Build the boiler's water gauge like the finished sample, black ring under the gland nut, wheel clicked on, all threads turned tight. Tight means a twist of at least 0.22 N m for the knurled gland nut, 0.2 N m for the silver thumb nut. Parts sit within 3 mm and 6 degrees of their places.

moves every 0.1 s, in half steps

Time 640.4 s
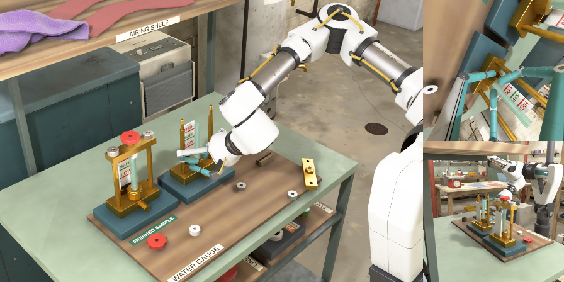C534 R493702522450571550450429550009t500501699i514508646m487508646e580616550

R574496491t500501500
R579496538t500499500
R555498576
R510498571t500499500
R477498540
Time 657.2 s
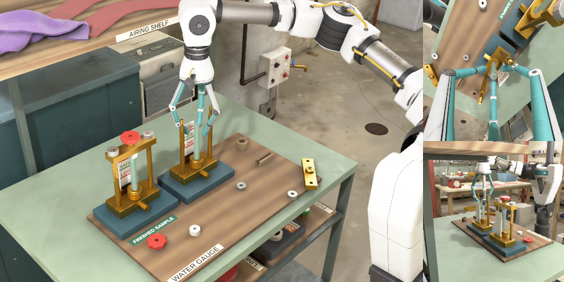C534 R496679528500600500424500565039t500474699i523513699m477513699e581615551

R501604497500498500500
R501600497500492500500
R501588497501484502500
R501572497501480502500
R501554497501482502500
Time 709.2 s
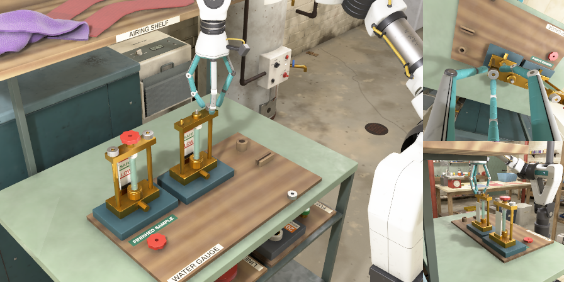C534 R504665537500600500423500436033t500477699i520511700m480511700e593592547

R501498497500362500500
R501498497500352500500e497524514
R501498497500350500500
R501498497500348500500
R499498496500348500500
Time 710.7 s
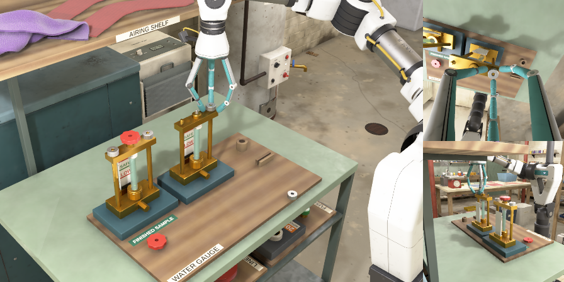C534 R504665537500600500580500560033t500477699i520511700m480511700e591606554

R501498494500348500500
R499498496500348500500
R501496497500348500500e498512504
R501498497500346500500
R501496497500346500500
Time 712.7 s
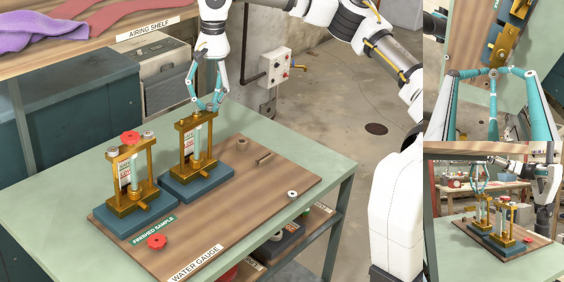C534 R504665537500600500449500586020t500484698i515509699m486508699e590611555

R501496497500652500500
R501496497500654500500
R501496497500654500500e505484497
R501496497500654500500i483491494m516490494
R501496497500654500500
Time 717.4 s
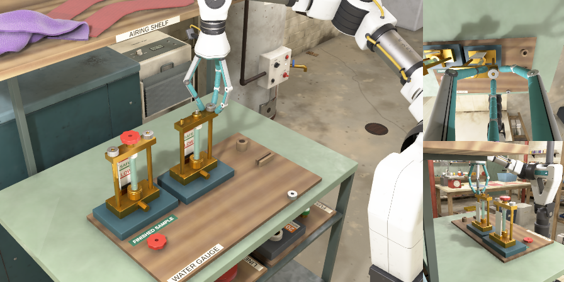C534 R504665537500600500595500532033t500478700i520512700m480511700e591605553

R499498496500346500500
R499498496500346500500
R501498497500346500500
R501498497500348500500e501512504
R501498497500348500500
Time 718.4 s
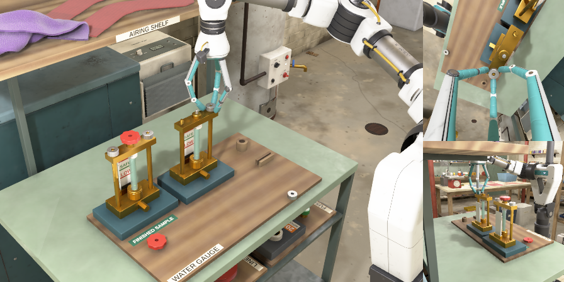C534 R504665537500600500425500567025t500482700i516510700m484509700e589611555

R501498497500394500500t500501500i499500500m501499500
R501498497500438500500t500504498i494496497m507497497
Rt500509497i488493495m513493495
Rt500509497i488492495m513494495
hold
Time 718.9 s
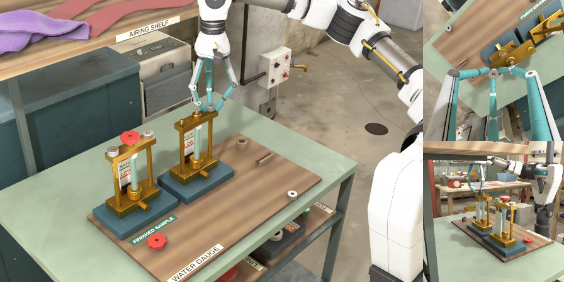C534 R504665537500600500406500535021t500484699i515509699m485507699e589613555

Ri489492496
R501496494501526502500
R501496494501570502500
R499496496500612500500e503488498
R499496496500638500500
R499496496500648500500
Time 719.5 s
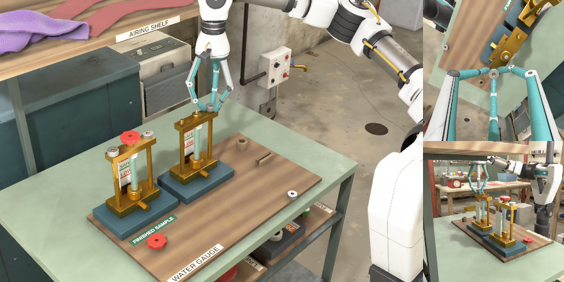C534 R504665537500600500433500574021t500484699i515508699m486508699e589611555

R499496496500652500500i488495496m510493496
R499496496500652500500
R501496497500652500500
R501496497500654500500e505484497
R501496497500654500500
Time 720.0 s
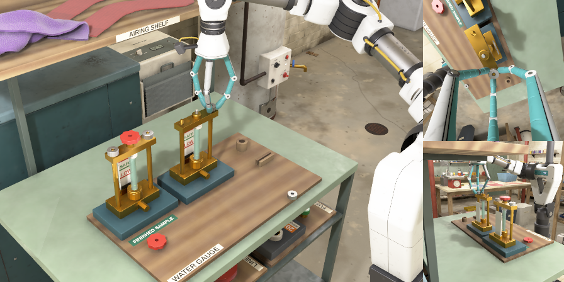C534 R504665537500600500529500596021t500484699i515509699m486508699e590609555

R501496497500654500500
R501496497500654500500
R501496497500654500500
R501496497500654500500e505480494
R501496497500654500500
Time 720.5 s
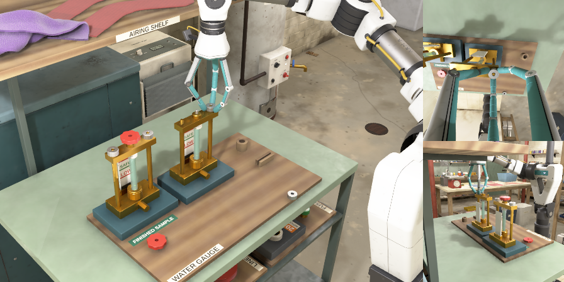C534 R504665537500600500597500523021t500484699i515509699m486508699e591606554

R502496496500652500500
R502496496500652500500
R502496496500652500500
R502496496500654500500
R502496496500654500500t500509497i488495496m511493496e502474489
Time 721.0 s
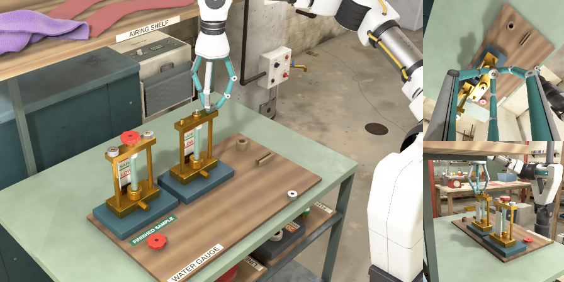C534 R504665537500600500570500428021t500483699i515509699m485507699e592602552

R502496496500654500500t500510497i486494495m513492495
R502496496500654500500t500508497i489495496m511493496
R502496496500654500500t500509497i488494496m513493495
R502496496500654500500t500511496i486492495m515492494
R501494494500654500500t500512496i485491494m517491493
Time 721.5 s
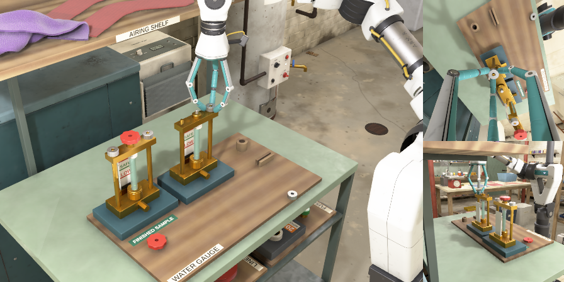C534 R504665537500600500473500404020t500484698i514509699m485507699e593596550

R501496494500652500500
R499494496500628500500t500506498i492496497m509495497
R501494497500584500500t500499500i500501500m500499500
Rt500499500i501501500m499500500
Rt500499500i501501500m499501500
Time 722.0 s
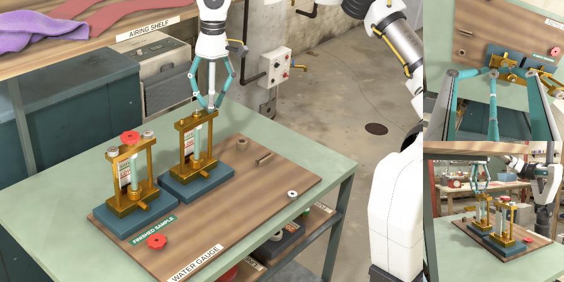C534 R504665537500600500414500450024t500482698i515510699m484508700e593593548

Rt500498500i501501500m498501500
Rt500497500i502501500
Rt500499500
R499500496t500499500i502501500m498501500
R499500496500476500500t500498501i502500500m499502500e501502502
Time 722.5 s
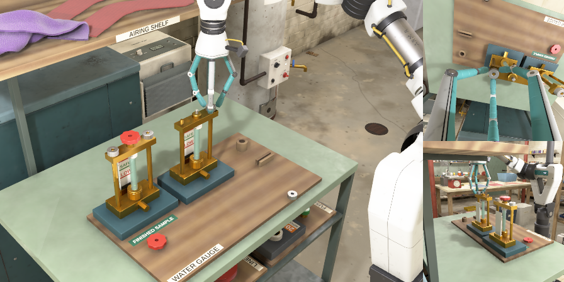C534 R504665537500600500413500451029t500480698i518512699m481510700e593593548

R499498496500432500500m499502500
R501498497500388500500
R501498497500362500500t500499500
R501498497500352500500
R501498497500348500500
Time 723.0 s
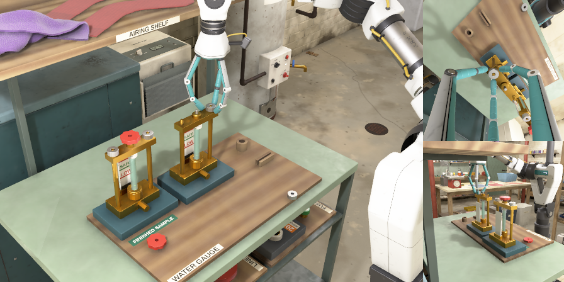C534 R504665537500600500472500404032t500477699i519511699m480511700e593596550

R501498494500348500500
R499498496502348499500
R501498497502348499500e494524509
R499498496500346500500
R501498497500346500500
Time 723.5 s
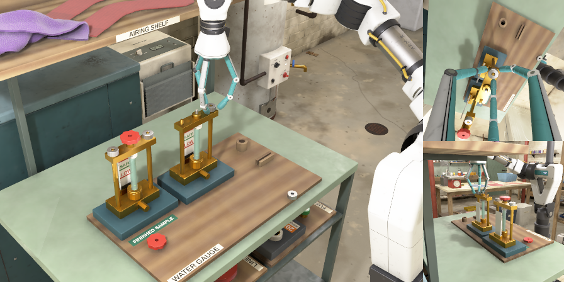C534 R504665537500600500568500427032t500477699i519511699m480511700e592601552

R499498496500346500500
R501498497501348502500e498518508
R501498497501348502500
R501498497500348500500
R501498497500346500500
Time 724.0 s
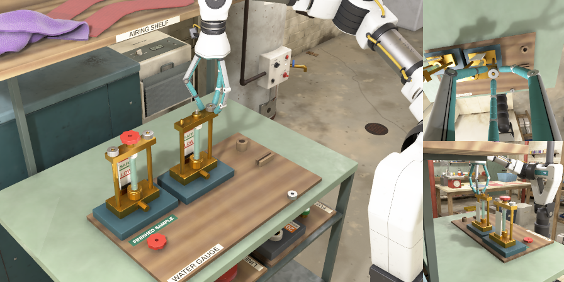C534 R504665537500600500598500522032t500477699i519511699m480511700e591605553

R501498497500346500500
R499498496500346500500
R501498497500348500500
R501496497500348500500e498514504
R499498496500348500500
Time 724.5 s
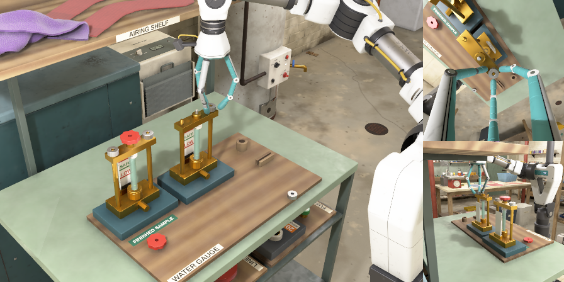C534 R504665537500600500531500595032t500477699i519511699m480511700e590609554

R499498496501346502500
R499498496501346502500
R501498497500346500500
R501498497502348499500t500504500i497498500m505497500
R501498497502348499500
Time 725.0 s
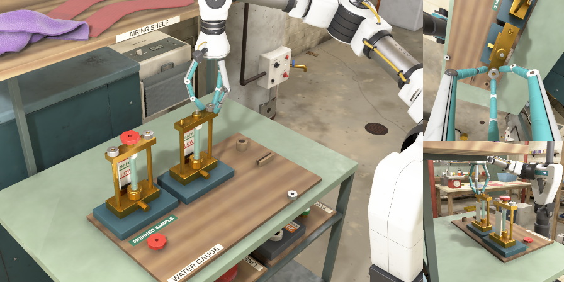C534 R504665537500600500433500574028t500480699i518510699m483510700e589612555

R499498496500372500500t500504500i497498500m505497500
R501498497500416500500t500504500i497498500m501500499
R499498496500458500500t500504500i496498500m500500499
Rt500503499i495497499m507496498
Rt500507497i490494496m513493496
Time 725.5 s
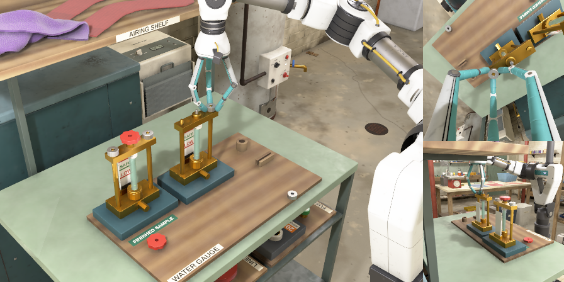C534 R504665537500600500407500536022t500483699i515509699m484508699e589613555

R501498497t500508497i490493496m514493496
R501498497500508500500e502492499
R502498496500548500500i491493496
R502496496500594500500
R502498496500632500500m512493496
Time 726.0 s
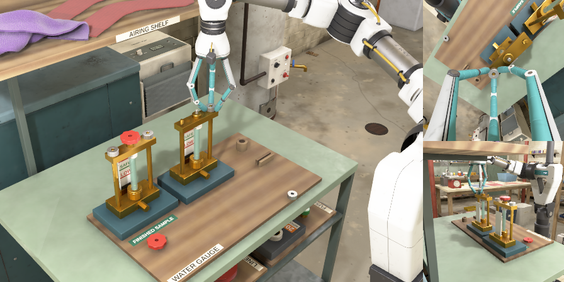C534 R504665537500600500421500561021t500484699i516508699m487509699e589612555

R499496496500648500500t500508497i488494495m512491495
R499496496500656500500
R499496496500658500500i487495496m510490496
R499496496500658500500
R499496496500658500500e508484497
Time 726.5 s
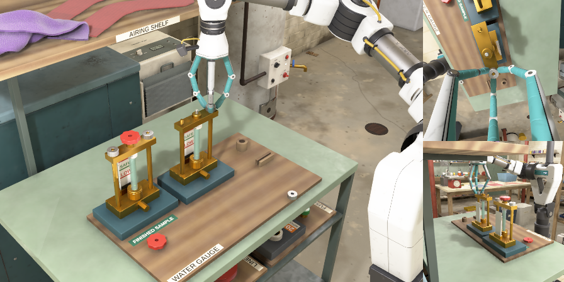C534 R504665537500600500513500599020t500483698i515508699m486508699e590610555

R499496496500658500500t500508498i489495496m510492496
R501496497500658500500
R501498497500658500500
R501496497500660500500
R501496497500660500500e507482495
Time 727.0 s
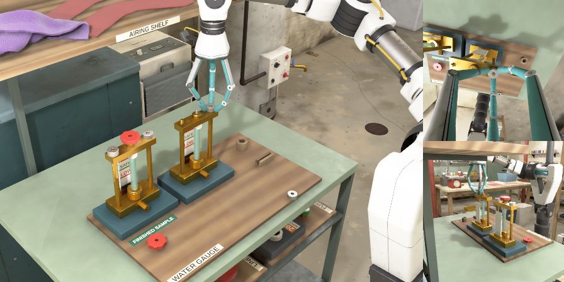C534 R504665537500600499593500535021t500483699i515508699m486508699e591607554

R501496497502660499500
R501496497500658500500
R501496497502658499500
R501496497500658500500
R501496497500658500500e506476491
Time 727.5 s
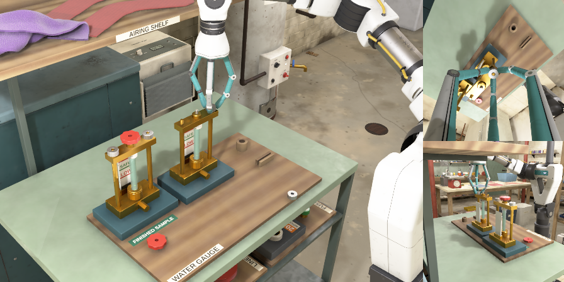C534 R504665537500600500576500435021t500483699i515508699m486508699e592603552

R502496496500658500500
R501496497502652499500t500506498i492497497m508493497
R502496496502612499500t500502499i497499499m503498499
Rt500499500i501500500m500501500
R502496496500526500500t500499500i501501500m499500500
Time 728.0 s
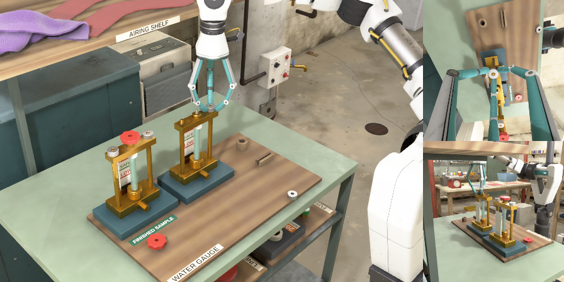C534 R504665537500600500506500400023t500482699i516508699m485510700e592598551

Rt500498500i502501500m498500500
Rt500498500i502502500m498500500
Rt500498500m498500500
hold
R499498496500492500500t500499500i501501500m498501499
R499498496500454500500t500499500
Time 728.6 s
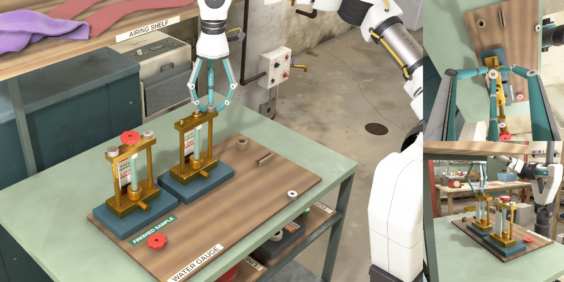C534 R504665537500600500505500400029t500479699i518510699m482510700e593598551

R499498496500410500500i501501501m498501500
R501498497501374502500i501501501
R501500497500356500500t500499500
R501498497501350502500e496518508
R499498496500348500500
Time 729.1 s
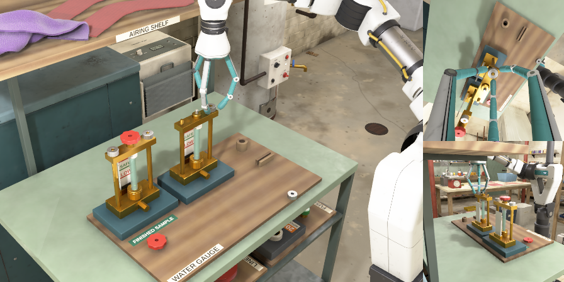C534 R504665537500600500573500432033t500477699i520512700m480511699e592602552

R499498498501348502500
R501498497500348500500
R501498497502346499500
R501498497502346499500t500502501i497498500m503499500
R499496496501346502500t500504501i495497500m505498500
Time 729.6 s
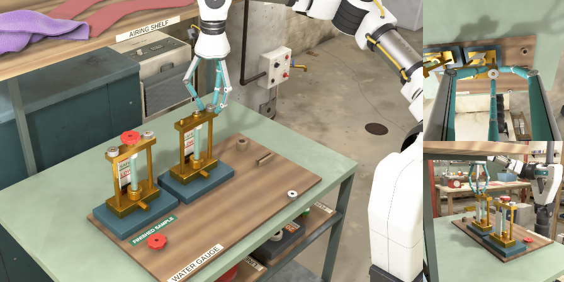C534 R504665537500600500596500528032t500478699i519511700m481511699e591606553

R499498496500356500500t500504500i495497500
R501498497500394500500t500506500i496497500m504498500
R501498497500438500500t500504499i496497498m503498499
Rt500508497i490494496m509495496
Rt500509496i488491495m512494495
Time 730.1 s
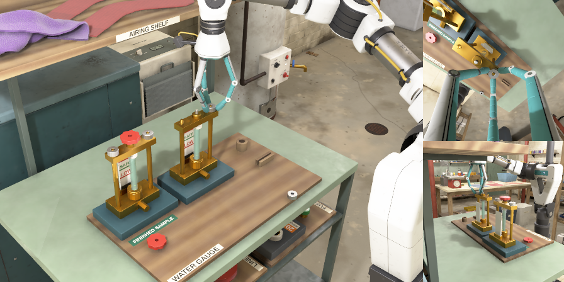C534 R504665537500600500558500582022t500483699i514510700m485508699e590608554

Ri489491495m512495496
Rt500510497i488489495m513495496
R501496497500512500500t500512496i486488493m516494494
R501496497500534500500i485487493m517494494e503490498
R499496496500556500500
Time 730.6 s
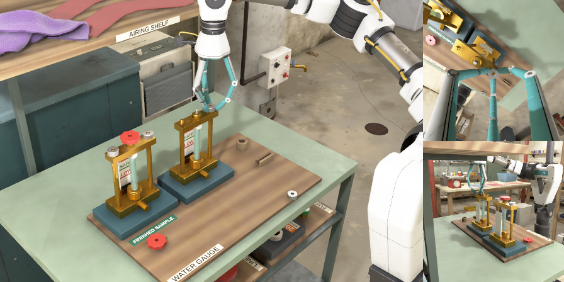C534 R504665537500600500564500577020t500483699i514509699m486508699e590608554

R501496494500570500500t500512496
R499496496500574500500t500510497i487491495m513493495
R501496497500576500500t500507498i488495496m508493497
R501496497500576500500t500508498i485496496m507491497
R501496497500578500500t500509497i483496495m508490496
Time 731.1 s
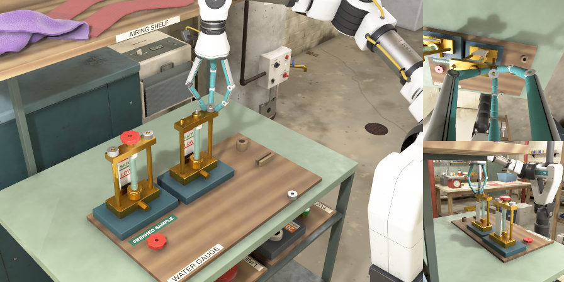C534 R504665537500600500593500536021t500483699i516506699m488511699e591606554

R501496497500570500500t500511497i481496494m510488495
R501496497502554499500t500512496i479496493m511486494
R501498497500492500500i479497493
Rm510485494
Ri478498493m509484494
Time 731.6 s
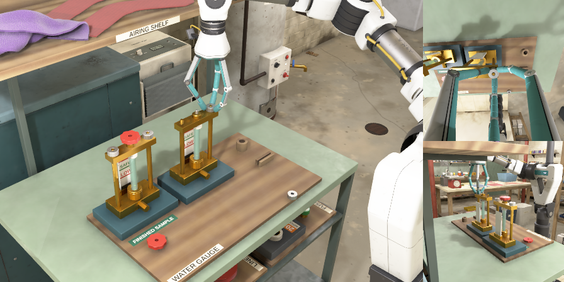C534 R504665537500600499597500523020t500483698i515507699m487510698e591606554

hold
hold
R501496494500508500500t500513496i478496492m513484493
R501496494500516500500t500514496i477495492m515483493
R501496494500524500500
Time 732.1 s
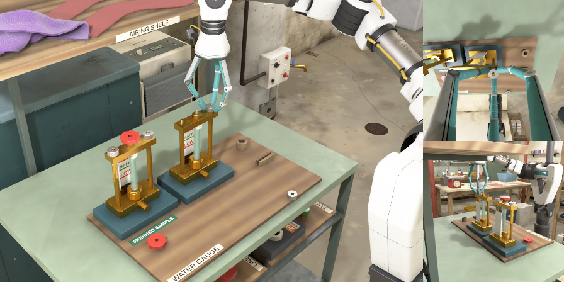C534 R504665537500600499598500521020t500484698i515507699m487510698e591606554

R501498494500526500500i476496491m514482492
R501498494500520500500
hold
Ri475498492m513481493
hold
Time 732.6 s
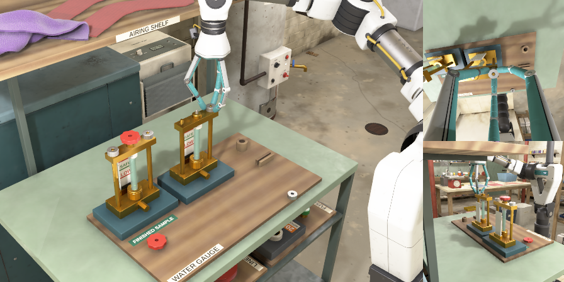C534 R504665537500600499599501511020t500483699i515507699m487509698e591606554

hold
R499496496502508499500
R499496496502514499500
R499496496500514500500i474499491m512480492
hold
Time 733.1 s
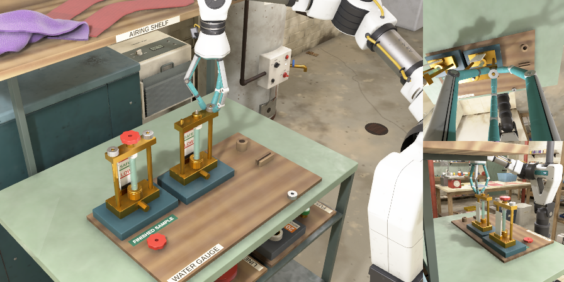C534 R504665537500600500600500506020t500484699i513509699m486508699e591605553

hold
R501496494500502500500t501514495i478495492m516482492
Rt501514495i480493493m517483492
hold
Rt500507498i490497497m509492497
Rt500501500i500501500m500500501
Rt500499500i500501500m499500500
Rt500499500i500501500m498500500
Rt500498499i500501499m498500499
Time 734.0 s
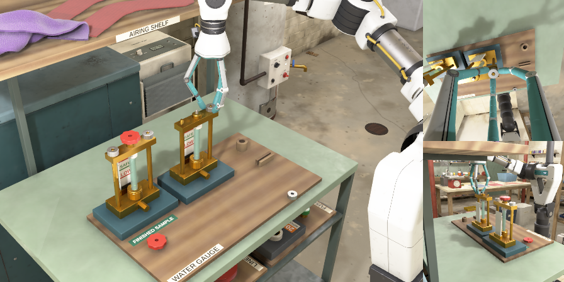C534 R504665537500600499600500505024t500481699i514511699m483508699e591605554

Rt500498500i501502500m497501500
Rt500498500i501502499
hold
Rt500499500i502500500m499501500
Rt500499501i503499501m499502500
Rt500498501i504499501m499502500
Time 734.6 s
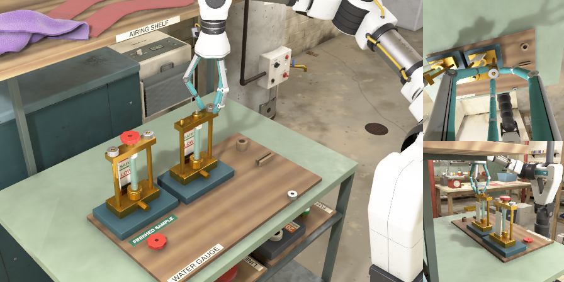C534 R504665537500600499600500505030t500478699i517513699m480510699e591605554

Rm500502500
hold
Rm500501500
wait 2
R499500496t500503500i499498500m502499500
Rt500505500i497497500m504498500
Rt500505500m504498500
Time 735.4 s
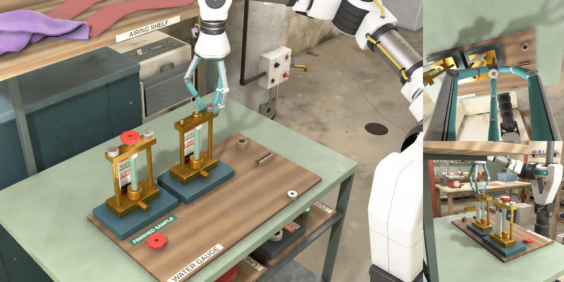C534 R504665537500600499600500504027t500481700i518510699m483510699e591605554

Rt500505500i496498500m504498500
Ri496498500m504498500
Rt500503499i497498499m503498499
Rt500511496i488493495m511493495
Rt500518493i479488491m520488491
R502498496500502500500t500517494i480488492m518489492
R502496496500512500500
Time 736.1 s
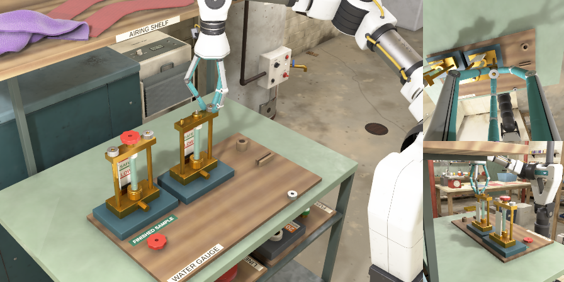C534 R504665537500600499600500504020t500484699i515509699m487508698e591605554

R502496496500522500500t500515495
R502496496500532500500t500518494i478487491m520488492
R502496496500536500500t500520492i475486489m523486490
R502496496500538500500t500522491i471485487m525483488
R501496497500536500500i470487487m523483488
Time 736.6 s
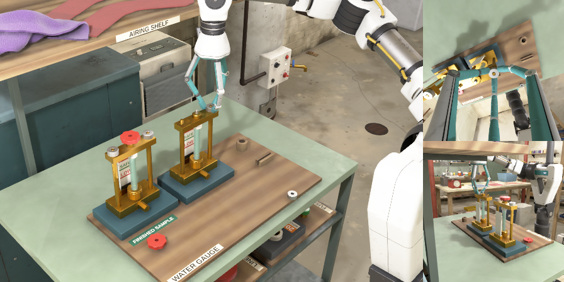C534 R504665537500600499599500483019t500484698i517506699m489510698e591605554

R502496499500528500500i469488487m522482489
Ri468489487m521481489
hold
Ri468491487m520479489
hold
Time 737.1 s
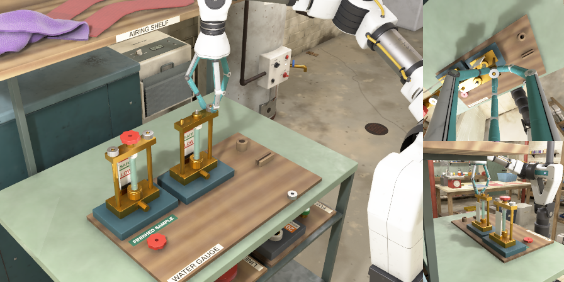C534 R504665537500600499597500474019t500485698i517506699m489510698e592605553

hold
R503496498502512499500i467491487m519478489
R503496498502522499500
hold
R502496499500514500500i467492487m519478489
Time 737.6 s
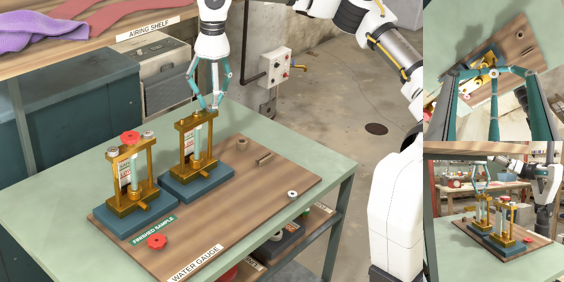C534 R504665537500600500594500466019t500484698i517506699m489509698e591604553

hold
Rt501522492i466493487m519477489
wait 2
Rt500511496i483496494m510488495
Rt500499500i500499500m501500500
Ri501500500m499500500
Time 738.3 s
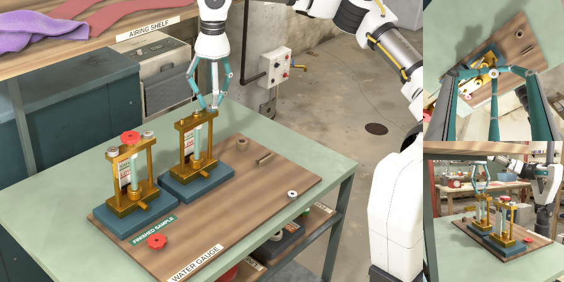C534 R504665537500600499594500465022t500482699i518506699m488510699e592604553

Rt500499500i501501500m499501500
Rt500499500i501502500m498500500
Rt500498500i502502500m498501500
Rm498501499
hold
Rt500499500i501502500m497501500
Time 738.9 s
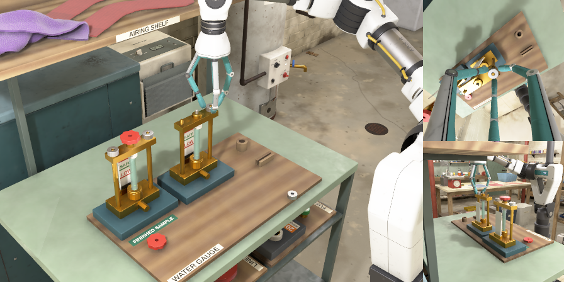C534 R504665537500600499593500464029t500479699i520508699m484512698e592604553

Rt500498500m497500501
Ri500502500m497500501
Rm498500501
Ri500502500
Rm499500500
Rt500499500
hold
R501494494t500498500i501500500m499500500
R501476494500498500500
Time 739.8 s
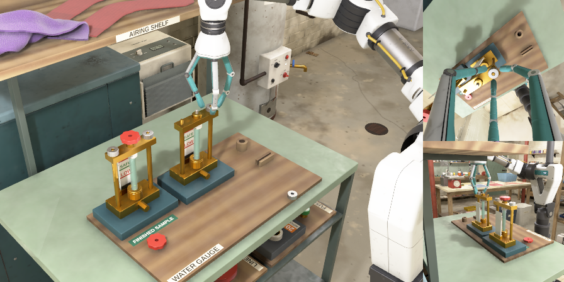C534 R504665537500600499593500464035t500476699i521512699m480512699e591604553

R503456491500494500500
R506448481500488500500m499500500e507472488
R516458467500480500500e510476493
R532486451500470500500e521488505
R549518440500460500500e531506520
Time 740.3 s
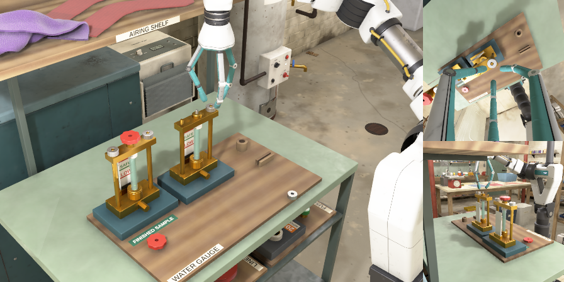C534 R507658532500600499597500476036t500475699i521512699m479512699e593600552

R575546439500448500500e549522537
R596562442500438500500
R612568448500426500500
R620572452500420500500
R623572457500416500500
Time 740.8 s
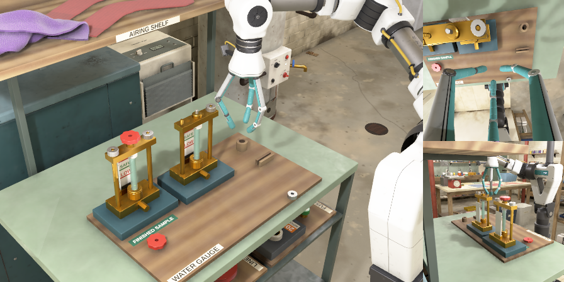C534 R527671522499600500598501521036t500475699i521512699m479512699e605605560

R624576459500416500500
R622580463502416499500
R616586464501416497500e577552535
R606598467501420497500
R593608470499424498500
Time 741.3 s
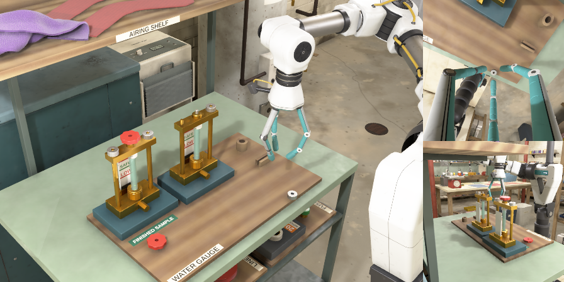C534 R550688515499600500571500571036t500475699i521512699m479512699e620615567

R575614475499432498500
R555612482499442498500
R534596486500458500500
R518574490500474500500
R508544494500486500500
